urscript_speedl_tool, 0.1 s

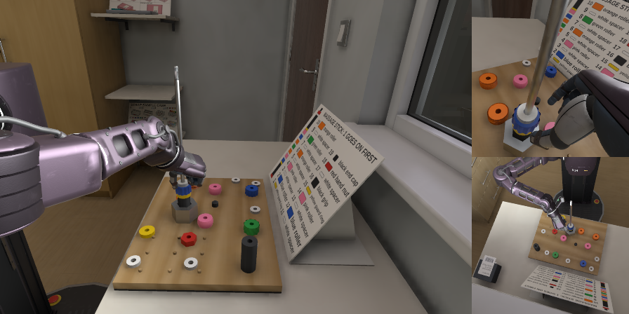R -110 333 583, -19 92 34, 87 0 50, 27, tips 13 12 105, 13 67 105, 5 37 62, -8 34 55, -18 33 50. Base. Camera 472, 1 41 91, 100 -2 0

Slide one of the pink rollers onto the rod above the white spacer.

speedl(in_tool([-0.154, 0.066, 0.034, 0.07, 0.00, -0.18]), a=5)
rq_move(149)
set_thumb([0.000, 0.000, 0.000])
set_index([0.000, 0.000, 0.000])
set_middle([0.000, 0.000, 0.000])
set_ring([0.000, 0.000, 0.000])
set_little([0.000, 0.000, 0.000])
set_base([0.000, 0.000, 0.00])
